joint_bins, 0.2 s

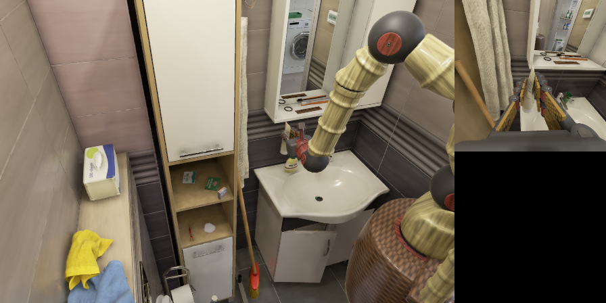R joints -9 11 44 115 -132 67 -16, 611 -98 499, 78 -57 -27, -55 -82 14, 18. Torso joints 379. Camera 53 775 1173, 57 -55 -60, -70 -72 0

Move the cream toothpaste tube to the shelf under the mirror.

148 116 119 132 112 112 119 25 128
